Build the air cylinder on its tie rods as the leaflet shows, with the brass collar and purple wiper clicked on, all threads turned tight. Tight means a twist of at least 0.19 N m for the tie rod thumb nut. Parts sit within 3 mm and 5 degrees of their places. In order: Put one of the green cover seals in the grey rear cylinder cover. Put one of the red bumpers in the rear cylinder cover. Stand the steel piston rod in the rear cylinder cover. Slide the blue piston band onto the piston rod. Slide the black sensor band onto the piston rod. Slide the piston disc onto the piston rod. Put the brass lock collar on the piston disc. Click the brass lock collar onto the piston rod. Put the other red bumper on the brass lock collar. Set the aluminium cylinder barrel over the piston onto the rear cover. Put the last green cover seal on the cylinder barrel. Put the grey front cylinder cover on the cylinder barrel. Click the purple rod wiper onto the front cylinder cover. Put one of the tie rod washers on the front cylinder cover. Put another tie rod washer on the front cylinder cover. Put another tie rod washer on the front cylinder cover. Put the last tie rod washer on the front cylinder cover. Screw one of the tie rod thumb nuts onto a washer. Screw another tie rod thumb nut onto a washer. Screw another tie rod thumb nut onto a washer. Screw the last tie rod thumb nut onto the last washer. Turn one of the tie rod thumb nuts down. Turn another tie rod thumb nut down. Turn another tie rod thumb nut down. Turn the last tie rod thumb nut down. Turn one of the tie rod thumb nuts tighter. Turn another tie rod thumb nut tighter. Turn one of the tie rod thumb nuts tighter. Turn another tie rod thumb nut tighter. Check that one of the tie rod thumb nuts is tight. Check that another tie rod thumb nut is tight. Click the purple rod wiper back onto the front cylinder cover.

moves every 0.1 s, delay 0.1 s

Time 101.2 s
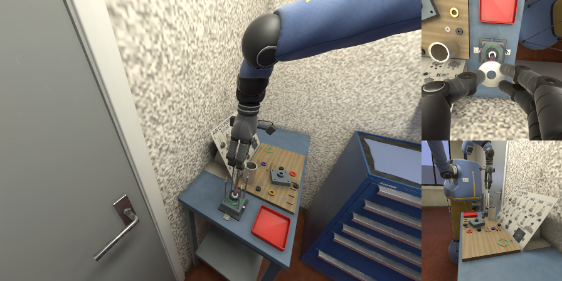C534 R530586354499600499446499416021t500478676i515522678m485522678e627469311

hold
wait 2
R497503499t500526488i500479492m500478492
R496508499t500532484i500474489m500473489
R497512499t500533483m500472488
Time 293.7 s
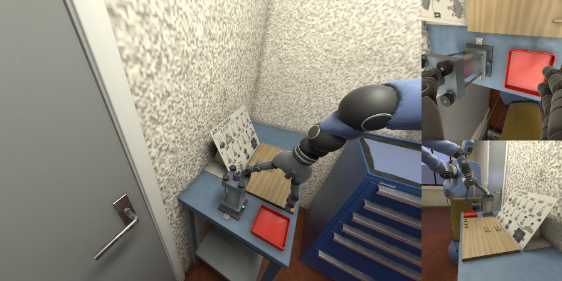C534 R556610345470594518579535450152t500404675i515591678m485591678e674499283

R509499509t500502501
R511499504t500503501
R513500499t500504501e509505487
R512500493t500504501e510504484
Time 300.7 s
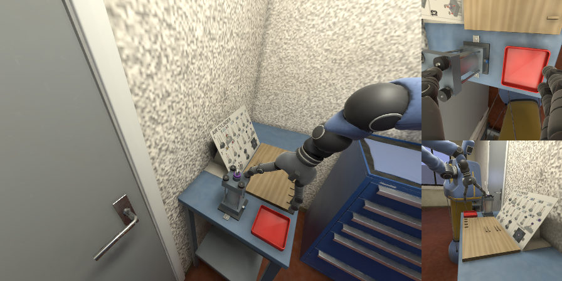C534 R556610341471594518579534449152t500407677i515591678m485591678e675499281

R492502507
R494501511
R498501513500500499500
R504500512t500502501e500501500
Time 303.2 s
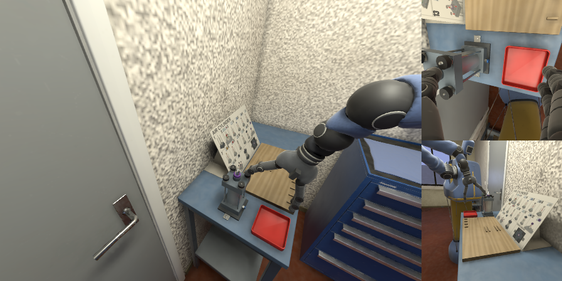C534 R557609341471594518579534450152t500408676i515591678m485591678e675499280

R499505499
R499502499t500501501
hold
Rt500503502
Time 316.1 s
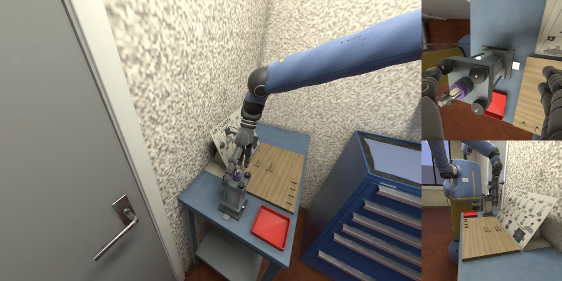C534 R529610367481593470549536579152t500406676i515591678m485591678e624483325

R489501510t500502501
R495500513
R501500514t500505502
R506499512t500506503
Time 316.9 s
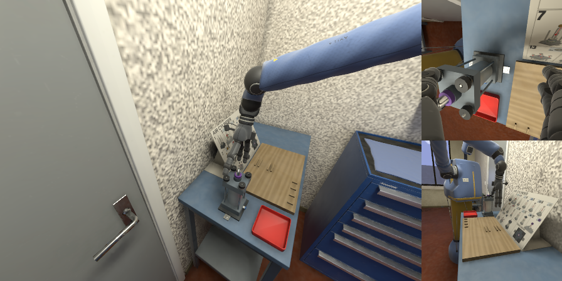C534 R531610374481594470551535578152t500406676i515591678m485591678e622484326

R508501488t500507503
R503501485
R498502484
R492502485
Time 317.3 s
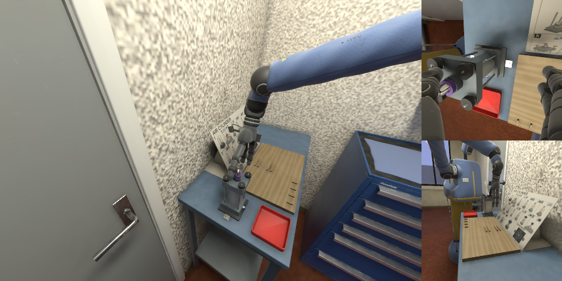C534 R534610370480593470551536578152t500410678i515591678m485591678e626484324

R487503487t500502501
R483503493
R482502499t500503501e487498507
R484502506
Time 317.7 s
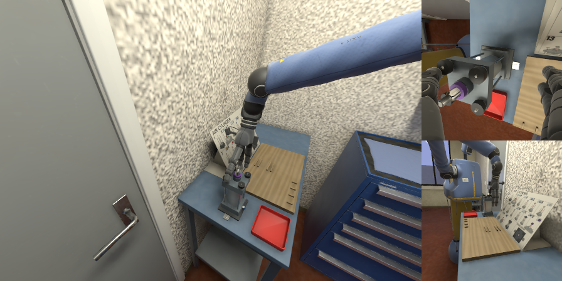C534 R530610367480593469549536579152t500407676i515591678m485591678e626484324

R488502510
R494501513
R500500514t500507503
R506500512
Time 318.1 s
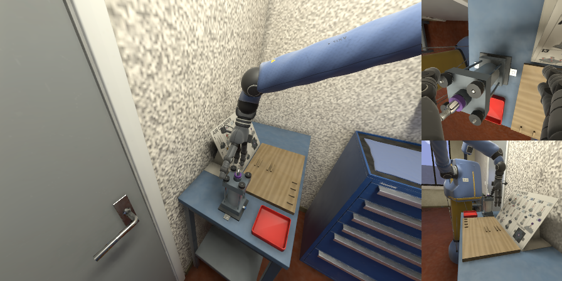C534 R526610371481593470550536579152t500406676i515591678m485591678e621484327

R510501508t500508503
R513500503
R514500498
R512500491
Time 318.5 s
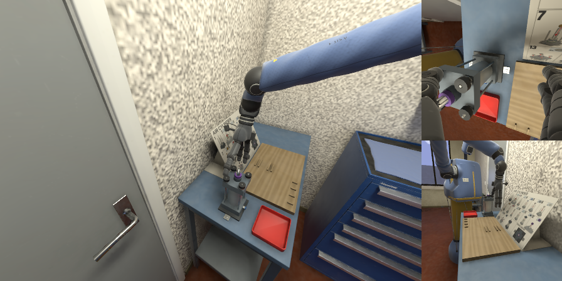C534 R531610374481594470551535578152t500410677i515591678m485591678e622484327

R508501487
R503501484t500502501
R497502483t500500501
R491502484t500498499
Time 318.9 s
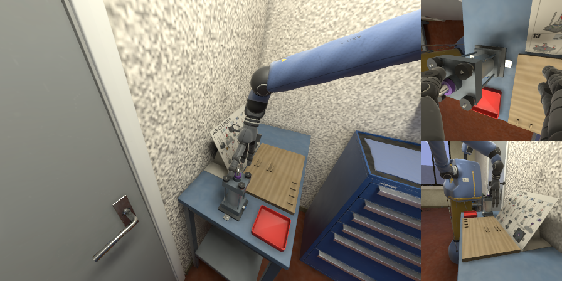C534 R534610370480593470551536578152t500414679i515591678m485591678e626484323

R487503486t500496498
R482504491t500493497
R480503498t500495498
R483502505t500499500
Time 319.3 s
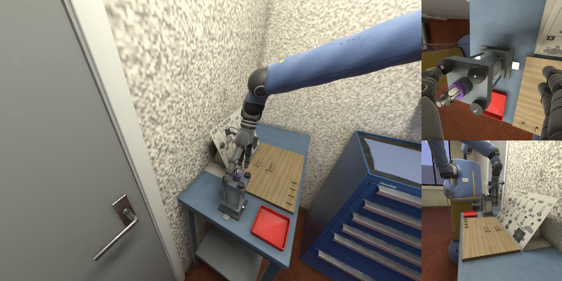C534 R529610367481593469549536579152t500406675i515591678m485591678e624484325

R488501510
R495500513t500503502
R501499514t500505503
R506499512t500506503
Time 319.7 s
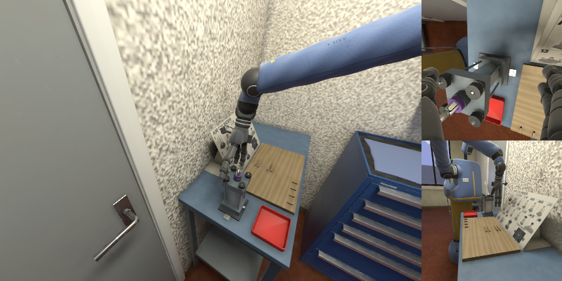C534 R526611371481594470550535579152t500403675i515591678m485591678e621484327

R510499508t500507503
R513500503t500508503
R514500498t500508503
R511500492e507496492
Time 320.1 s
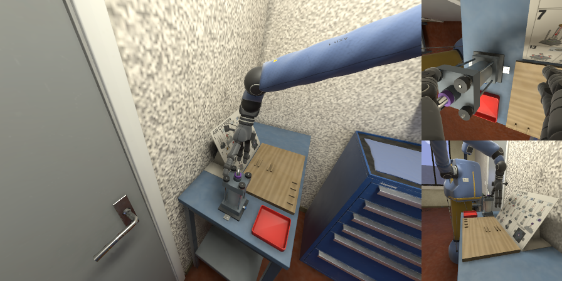C534 R531611374481594470551535578152t500407676i515591678m485591678e622484327

R508501487e507496492
R502501484e507499495
R497502482
R491502483502499498500t500498500
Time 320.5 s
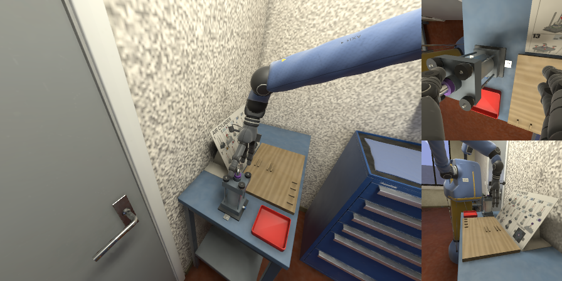C534 R534610370480593469551537578152t500414679i515591678m485591678e626483323

R487503485t500496499
R482503492t500495498
R481503498t500498499
R487502500
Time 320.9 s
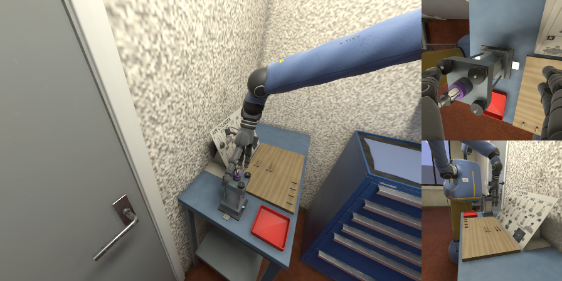C534 R529610367481593469550536579152t500406676i515591678m485591678e625483324

hold
hold
Rt500505502
R498500500
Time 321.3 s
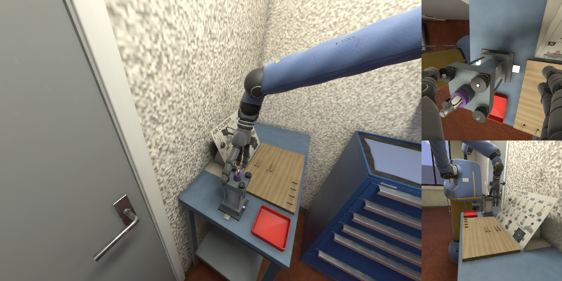C534 R528611367481594470550535579152t500405675i515591678m485591678e624483325

R495500505t500506502
R492501510t500507503
R494501513
R500500514t500508503
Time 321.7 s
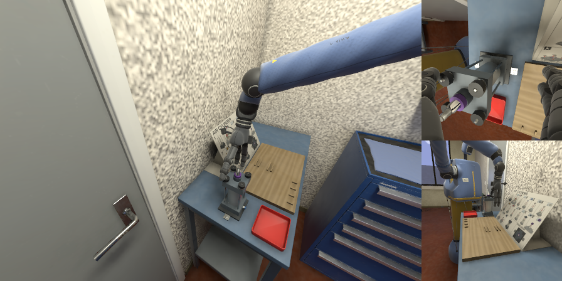C534 R526611370482594470550535579152t500405675i515591678m485591678e621484327

R506500512t500509504
R511500509
R513500503t500508504
R514500497
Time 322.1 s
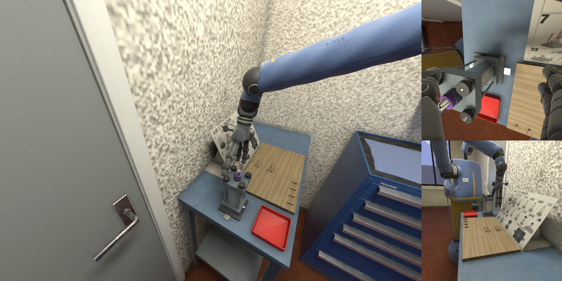C534 R530611374481594470551535578152t500410677i515591678m485591678e622484327

R511500491t500505502
R508501487
R503502484t500502500
R498501482t500500499
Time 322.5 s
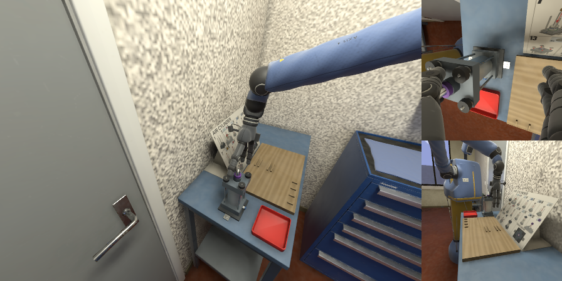C534 R534610372480593470552536578152t500413679i515591678m485591678e625484324

R495493485t500498499
R494486489t500495498
R495487494t500494498
Rt500496499
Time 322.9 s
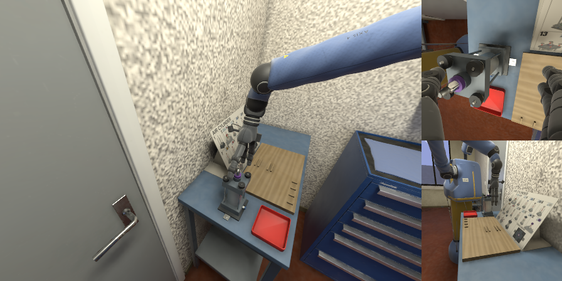C534 R533607367481594471551535579152t500412678i515591678m485591678e627482322

hold
hold
hold
hold
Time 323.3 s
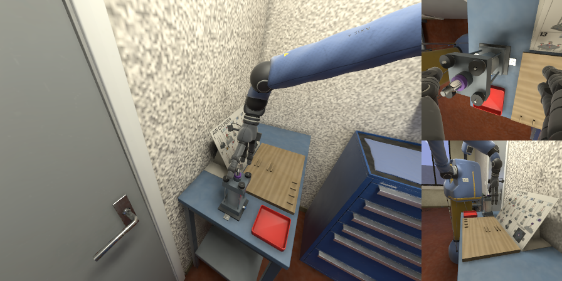C534 R533606367482594471551534579152t500408677i515591678m485591678e626481321

R498503500
R498508501e497503504
R499511502e498505505
R499509501
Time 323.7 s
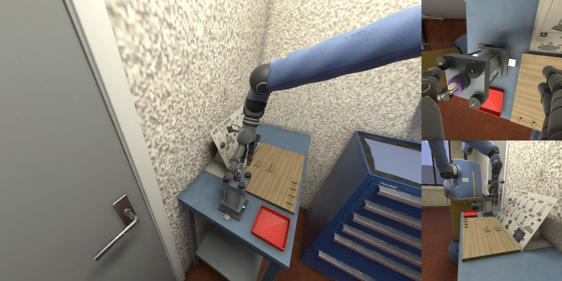C534 R533609368482594471551534579152t500408677i515591678m485591678e625481323

R496506496
R491503492
R486502494
R484501499t500503501
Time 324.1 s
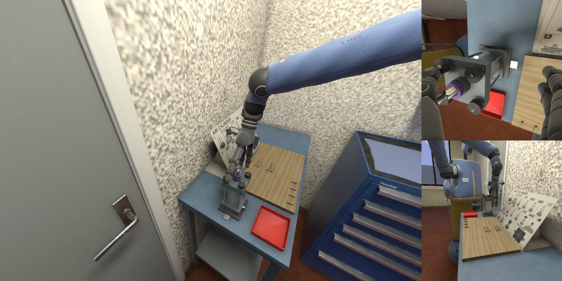C534 R530611367481593470550536579152t500406676i515591678m485591678e625483324

R485501505t500504501
R488501510t500505502
R494500513
R500500514t500506503
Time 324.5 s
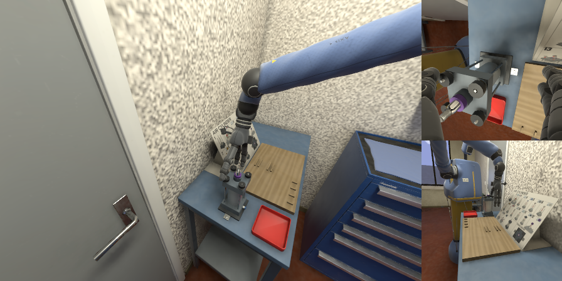C534 R526611370482594470550535579152t500405675i515591678m485591678e621484327

R506499513t500507503
R511500509t500508503
R514500503t500507503
R515500497
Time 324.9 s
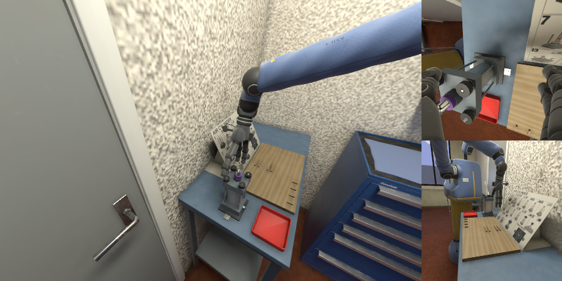C534 R530611374481594470551535578152t500409677i515591678m485591678e621484327

R512500491
R508501487
R503501483t500501500
R499501482t500499499
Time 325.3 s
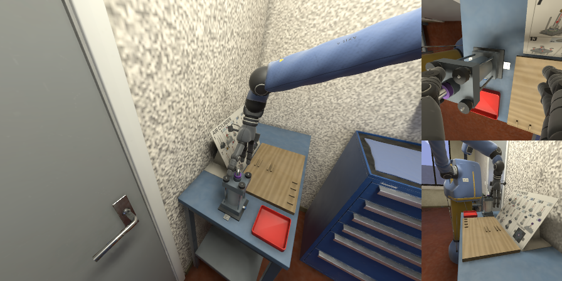C534 R534610372480593470552536577152t500414679i515591678m485591678e625484324

R496494485t500496498
R494487488t500492497
R495487493t500492497
Rt500496499
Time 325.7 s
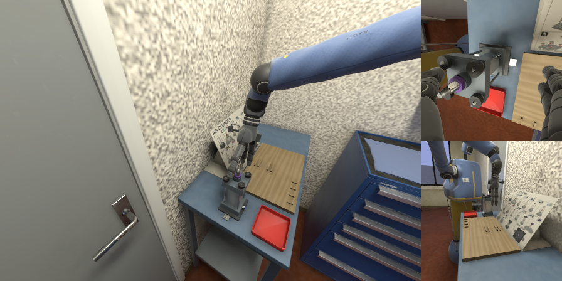C534 R533606367481594471551535579152t500409677i515591678m485591678e627481322

R499499500
hold
hold
hold
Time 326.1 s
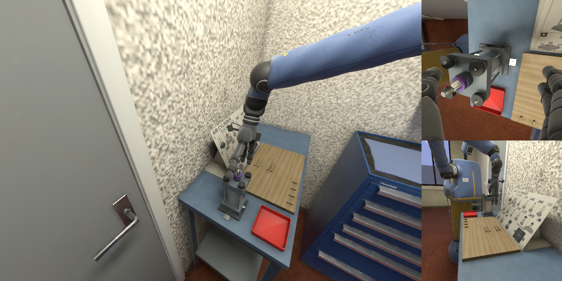C534 R533606367482594471551534579152t500408676i515591678m485591678e626481321

R499504500
R499509501
R499512502
R499511502e498505505
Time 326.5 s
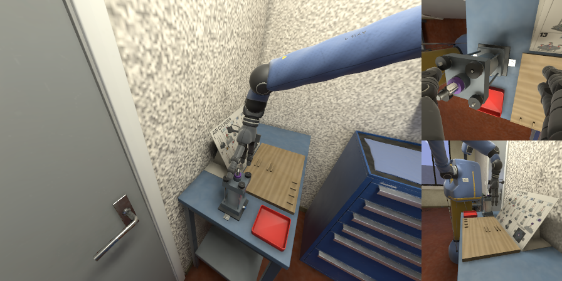C534 R533609368482594471551534579152t500408677i515591678m485591678e626482323

R500506501
Rt500504502
Rt500506502
Rt500507503
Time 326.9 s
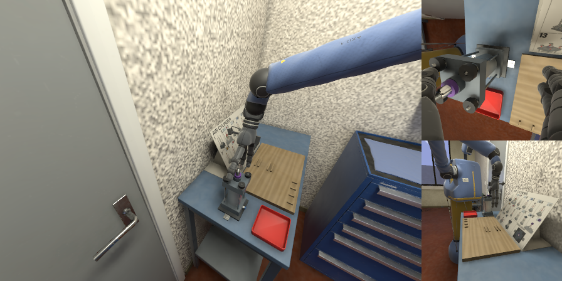C534 R533611369481593470550536579152t500404674i515591678m485591678e626483324

Rt500507503
Rt500508504
R498502498t500509504
R495502495t500510504
R491502491t500510504
R486503493t500510504
R483503498
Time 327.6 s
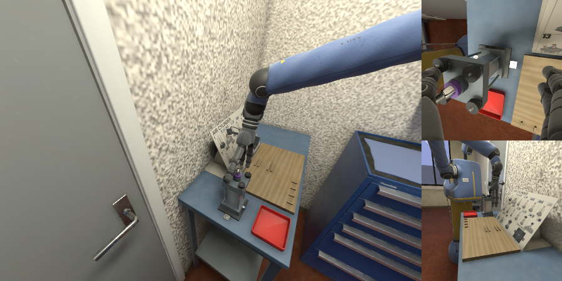C534 R531611367480593469550537579152t500407676i515591678m485591678e625484324

R484503505t500509504
R488503510
R494502514503501498500
R500502515t500511505
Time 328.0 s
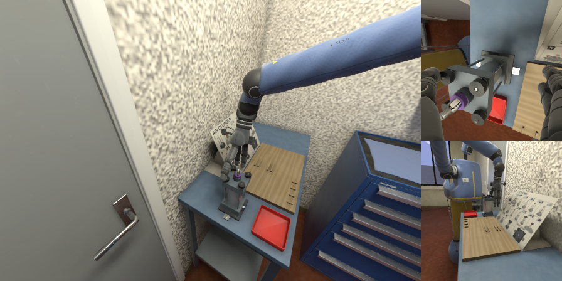C534 R526611369481593469549536579152t500406676i515591678m485591678e622484327

R507501513t500512505
R512501509t500512505
R515500503
R516500497t500507502
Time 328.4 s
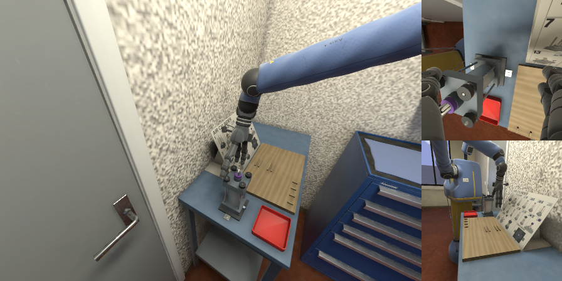C534 R528612374481594470551535578152t500410678i515591678m485591678e621484328

R516499490t500505501
R515499485
R511501480t500503501
R507501477t500499500
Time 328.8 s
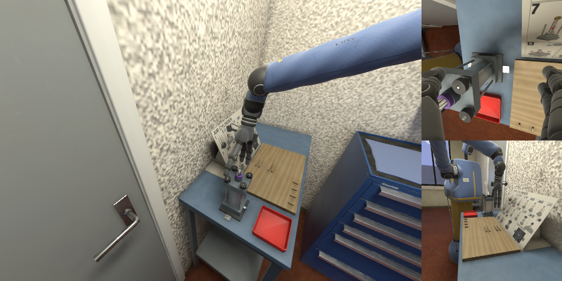C534 R533611372480594472557535574151t500417680i515591678m485591678e628484323

R499490483t500492498
R494481489t500486496
R496483491t500478493
Rt500471490
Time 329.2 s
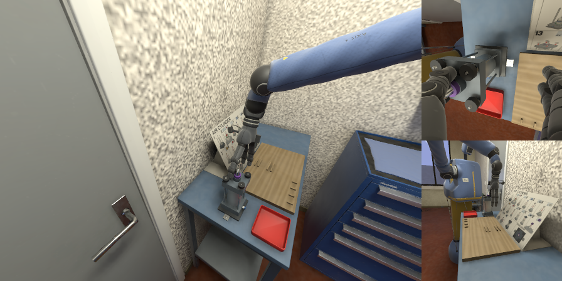C534 R533608368482594472554533577138t500430684i515591678m485591678e626482321

Rt500466487
Rt500462485
Rt500459482
R496496493t500457480
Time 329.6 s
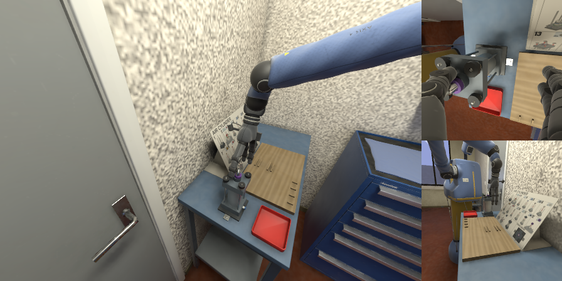C534 R533607368482595473553532578140t500429683i515591678m485591678e626480320

R496496494t500454478
R496495497t500452476
R496495499t500452476
R496495501t500453475
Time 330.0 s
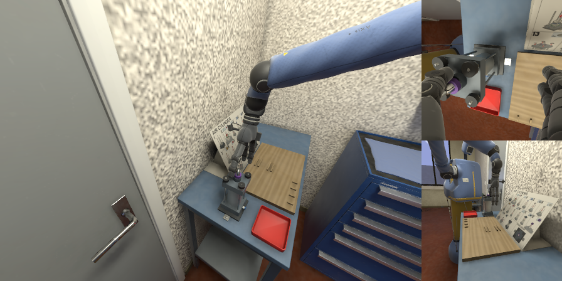C534 R533607369483595473552531579152t500408676i515591678m485591678e625480320

R500498507t500504503
R502501510t500524515
R502501509t500525515
R501498507t500515508e496499502
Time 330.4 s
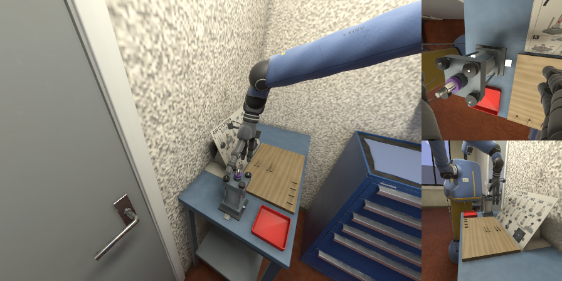C534 R534606372482594472551534579152t500393669i515591678m485591678e625480323

R500494505e496496500
R499490501
R498490499
hold
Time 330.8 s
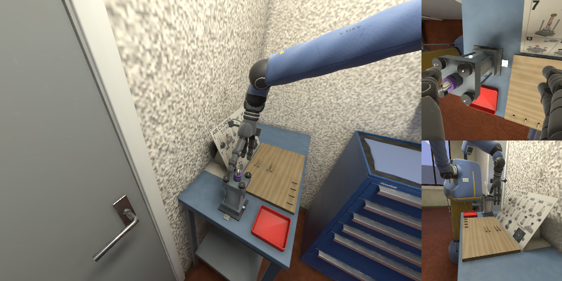C534 R534604374482594471550534579152t500407676i515591678m485591678e623479322

R499497500
hold
hold
hold
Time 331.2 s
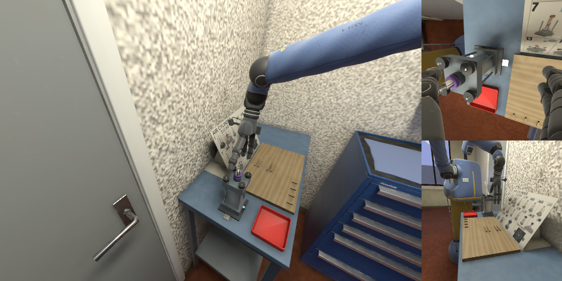C534 R534603374482594471551534579152t500408676i515591678m485591678e623478322

R503489499
R509480498
R518480487
R525489475
